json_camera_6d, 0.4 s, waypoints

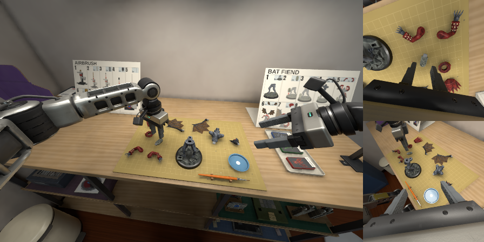R 234 36 350, -59 29 75, 55 -54 64, 85. L -106 55 533, 1 77 63, -81 -36 46, 36. Base. Head 0 40. Camera 452, 0 -76 -64
{"right": {"position": [0.234, 0.036, 0.350], "rotation": [-0.592, -0.789, -0.162, 0.548, -0.542, 0.637], "gripper": 0.085}, "left": {"position": [-0.106, 0.055, 0.533], "rotation": [-0.585, 0.520, -0.623, -0.811, -0.363, 0.459], "gripper": 0.036}, "base": [0.000, 0.000, 0.000], "head": [0.001, 0.701]}

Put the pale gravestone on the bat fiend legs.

{"right": {"position": [0.233, 0.036, 0.350], "rotation": [-0.592, -0.790, -0.163, 0.548, -0.542, 0.638], "gripper": 0.085}, "left": {"position": [-0.103, 0.089, 0.566], "rotation": [-0.605, 0.509, -0.612, -0.796, -0.393, 0.460], "gripper": 0.036}, "base": [0.000, 0.000, 0.000], "head": [0.001, 0.701]}
